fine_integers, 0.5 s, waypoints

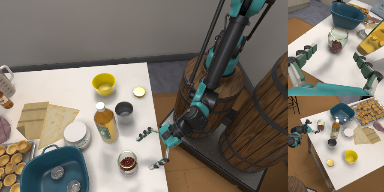R 217 686 93, 38 76 -53, 89 -45 0, 116. Camera 47 892 864, 37 -46 -81, -78 -63 0
21652,68568,9262,-20223,-12457,-11245,11600

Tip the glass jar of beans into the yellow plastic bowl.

25104,75235,4495,-20233,-12464,-11246,11600
